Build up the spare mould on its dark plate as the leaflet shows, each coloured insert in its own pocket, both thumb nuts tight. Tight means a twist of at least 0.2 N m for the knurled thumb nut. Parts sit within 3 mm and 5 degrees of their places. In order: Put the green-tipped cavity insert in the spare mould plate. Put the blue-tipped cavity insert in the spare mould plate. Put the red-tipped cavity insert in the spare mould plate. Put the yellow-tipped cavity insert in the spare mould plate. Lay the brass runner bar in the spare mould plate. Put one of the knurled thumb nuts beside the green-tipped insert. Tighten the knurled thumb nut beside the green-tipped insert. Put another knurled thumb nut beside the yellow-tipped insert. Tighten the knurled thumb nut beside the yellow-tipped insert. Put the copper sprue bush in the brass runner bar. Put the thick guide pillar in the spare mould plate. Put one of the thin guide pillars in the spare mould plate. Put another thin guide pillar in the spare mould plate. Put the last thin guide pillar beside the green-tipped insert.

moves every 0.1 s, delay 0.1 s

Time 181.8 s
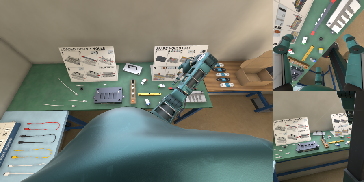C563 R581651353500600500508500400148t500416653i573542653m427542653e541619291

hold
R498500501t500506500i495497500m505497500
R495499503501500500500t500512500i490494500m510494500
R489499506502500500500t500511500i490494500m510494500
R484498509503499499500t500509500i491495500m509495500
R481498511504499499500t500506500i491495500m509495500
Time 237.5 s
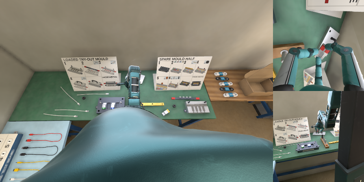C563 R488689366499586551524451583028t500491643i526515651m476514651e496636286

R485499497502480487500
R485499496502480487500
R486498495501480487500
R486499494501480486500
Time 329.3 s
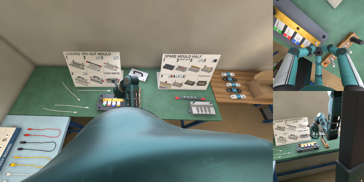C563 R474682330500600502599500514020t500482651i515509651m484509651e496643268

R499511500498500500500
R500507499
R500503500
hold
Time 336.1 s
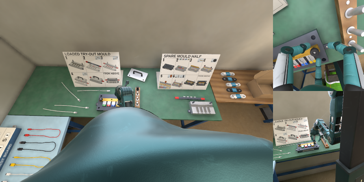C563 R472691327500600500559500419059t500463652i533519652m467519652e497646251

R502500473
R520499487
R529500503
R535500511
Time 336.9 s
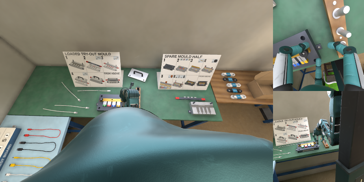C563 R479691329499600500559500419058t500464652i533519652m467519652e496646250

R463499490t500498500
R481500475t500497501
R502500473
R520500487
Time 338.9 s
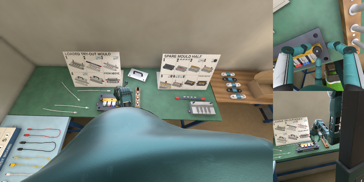C563 R472691326500600500559500419058t500464652i533519652m467519652e497646248

R512499477t500498500
R524499495
R532500510
R540501515
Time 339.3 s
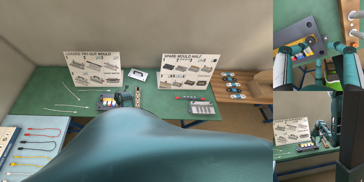C563 R477690323498600500560501420068t500450654i533519652m467519652e499646246

R529501518t500513498
R495501520t500517498
R469498516t500506499
R460499498t500500501
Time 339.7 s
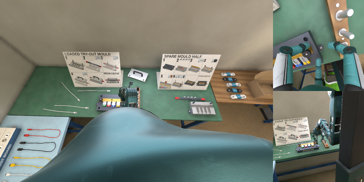C563 R475691330500600500559500419058t500464652i533519652m467519652e495646252

R471501481t500498501
R491501472
R512500479t500499500
R526499496
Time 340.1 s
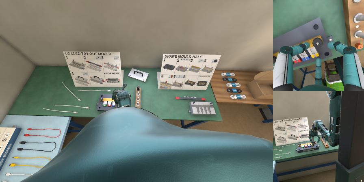C563 R474691322500600500559500419060t500462653i533519652m467519652e498646244

R533499509
R540500513
R527502515t500514498
R494502520t500517497
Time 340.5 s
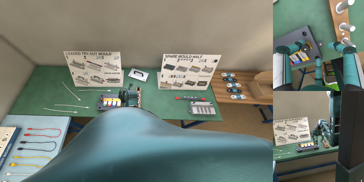C563 R485691325500600500559500419062t500459653i533519652m467519652e499646246

R467499517t500505499
R460499499t500500501
R472500481t500498501
R492500472
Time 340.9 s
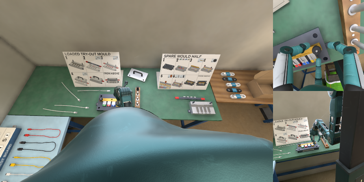C563 R472691327500600500559500419059t500463653i533519652m467519652e497646249

R512500479t500499500
R525500496
R533500509
R540500513
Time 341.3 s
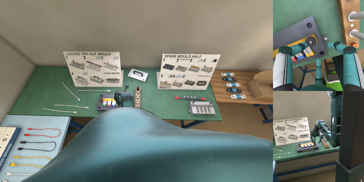C563 R478690324498600501560502420068t500449654i533519652m467519652e498646246

R527501515t500514498
R493501519t500517498
R467499516t500505499
R460499499t500499500
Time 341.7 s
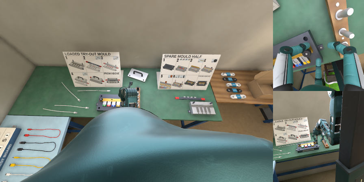C563 R477691330499600500559500419058t500464652i533519652m467519652e496646252

R472501482
R492500473
R512500479
R526499495
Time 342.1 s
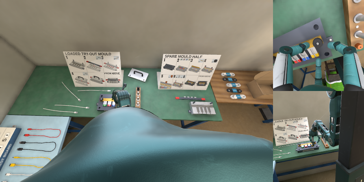C563 R473691322500600500559500419060t500462652i533519652m467519652e499646244

R533500508
R540501513
R527502516t500514498
R494501520t500518498
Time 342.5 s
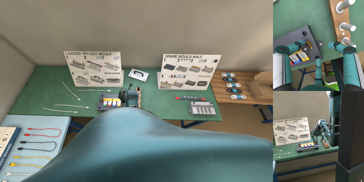C563 R484691326500600500559500419061t500461652i533519652m467519652e498646246

R470499520500500500500t500506499
R468500509500499499500t500500501
R479502500500488499500t500503501i496497500m505497500
R491501498500470500500i491495500m509495500
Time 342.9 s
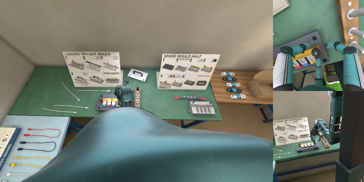C563 R474691331501600500564499423057t500464653i532519652m468519652e497646254

R500500499500457501500t500505500i491495500m509495500
R503499501500453501500t500505500i496498500m504498500
R501500501500452501500t500501500
R499500501500451500500t500507498i492496497m508495497
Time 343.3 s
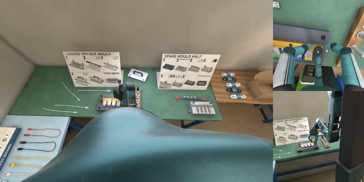C563 R473691330500600500599500485042t500470653i525514652m475514652e496645261

R498500500500462500500t500503500i498499500m502499500
Rt500507501i495497501m505497501
Rt500510501i493496502m507496502
R502499500500502500500t500504498i495497498m505497498
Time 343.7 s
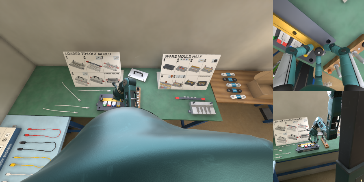C563 R473691330500600501600500510028t500478653i520511653m481511653e496644267

R501500500500503500500t500515493i481489490m519489490
R500500500500503500500t500522488i472484481m528484481
Rt500525487i471483480m529483480
R500499500500501500500i471483479m529483479
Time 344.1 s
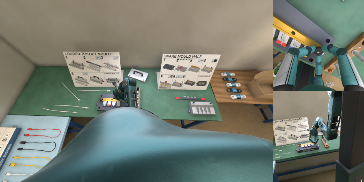C563 R473691330500600500600500506020t500482651i516509651m484509651e496644266

hold
hold
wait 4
R500498500500511500500
R500498500500522500500
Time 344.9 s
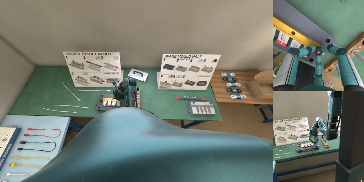C563 R473691330500600500600500505020t500482651i516509651m484509651e496644265

R500499500500528500500
R500499500500529500500
R500498500500529500500
R500498500501529500500
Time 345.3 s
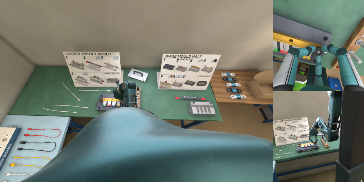C563 R473691330500600500593500463020t500482651i516509651m484509651e496645259

R500499500501528500500
R500499500501527500500
R500498500500522500500
R500499500500515500500
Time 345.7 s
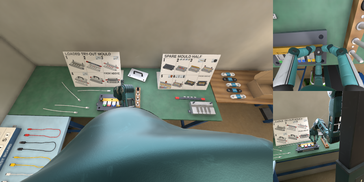C563 R473691330500600500576500435020t500482651i516509651m484509651e496646254

R500499500500511500500
R500499500500510500500
R500499500500509500500
R500499500500511500500
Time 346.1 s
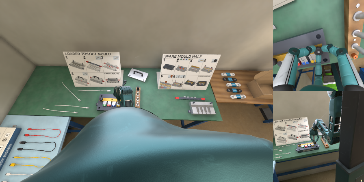C563 R473691330500600500565500424019t500482651i516509651m484509651e496646253

R501499500500517500500
R501499500500522500500
R500499500501517500500
R500500500500498500500
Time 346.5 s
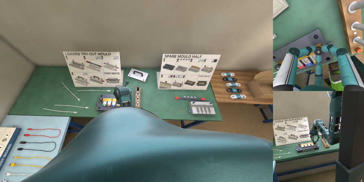C563 R473691330500600500546500411020t500482651i516509651m484509651e497646251

hold
hold
hold
hold
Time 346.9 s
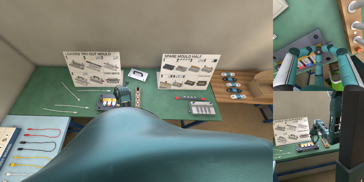C563 R473691330500600500551500414020t500482651i516509651m484509651e496646252

R500499500t500520489i475484483m525484483
Rt500509496i489493494m511493494
Rt500499500i500500501m500500501
Rt500499500i501500500m499500500
Rt500499500i501501500m499501500
R500499500t500498499i501501499m499501499
R500496500t500496499i503502499m496502499
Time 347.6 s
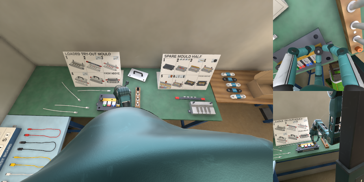C563 R473691330500600500551500414026t500479651i519511652m482511652e496646252

R501491500t500494500i505503500m495503500
R502483499501499500500
R504476497502498500500t500500502i500500501m500500501
R515476489505495501500t500501500i496498499m504498499
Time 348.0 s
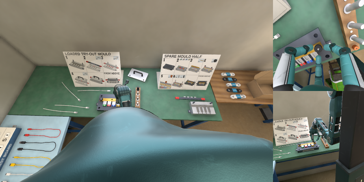C563 R474683330499600502552502415034t500474652i522513652m478513652e496646252

R528480481508491501500t500510496i486492494m514492494
R538488474507488500500t500501500i499499500m501499500
R542493472505486498500t500507498i492496497m508496497
R542498473498486497500t500496503i506504504m494504504
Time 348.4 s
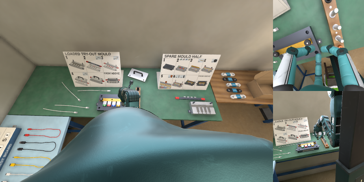C563 R487678321498599511564510424021t500479651i515509650m485509650e497646240

R538502477492487497500t500497502
R532507482491490498500m494504503
R526512485493492499500
R516514490495495499500
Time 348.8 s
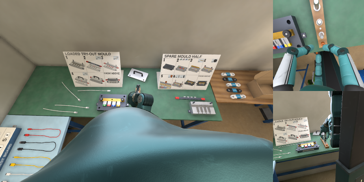C563 R501681312499600502575502434030t500477653i520512653m480512653e496646240

R507514496
R501511499
R500508500
R500504500500500500500
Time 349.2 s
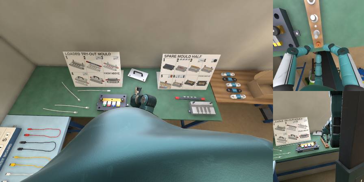C563 R503685311500600500577500436030t500476653i520512653m480512653e496646240

R500502500
R500501500
hold
hold
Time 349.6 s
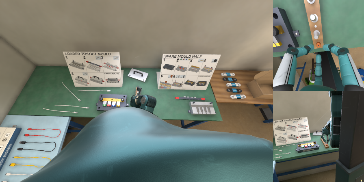C563 R503686311500600500577500436030t500476653i520512653m480512653e496646240

hold
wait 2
R500501500
hold
hold
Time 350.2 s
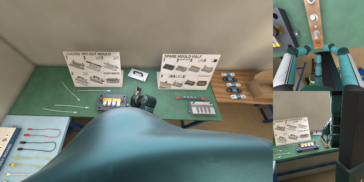C563 R503686311500600500577500436030t500476653i520512653m480512653e496646240

hold
R500507500500499500500
R500515500
R500519499
R500518500500499500500
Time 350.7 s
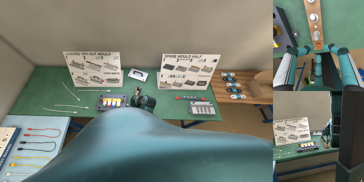C563 R503690311500600500577500436030t500476653i520512653m480512653e496646239

R500514500
R500510500t500503500i497498500m503498500
R500506500t500509500i492495500m508495500
Rt500508500i494497500m506496500
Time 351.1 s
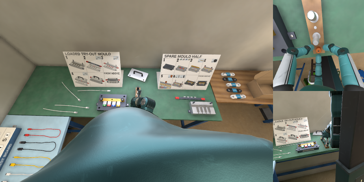C563 R503696311500600500578500437024t500480653i518510653m482510653e496646238

R500501500t500508497i490494495m510494495
Rt500516492i479488487m521488487
Rt500524486i470483478m530483478
Rt500525485i470482477m530482477
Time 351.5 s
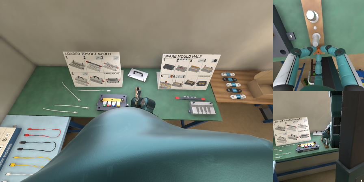C563 R503696311500600500578500437012t500486651i512507651m487507651e496646238

hold
hold
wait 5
R500499500
R500497500
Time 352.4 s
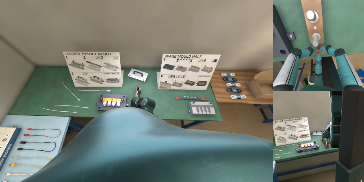C563 R503696311500600500578500437011t500486651i512507651m488507651e496646238

R500495500
R500493500
R500491500
R500490500
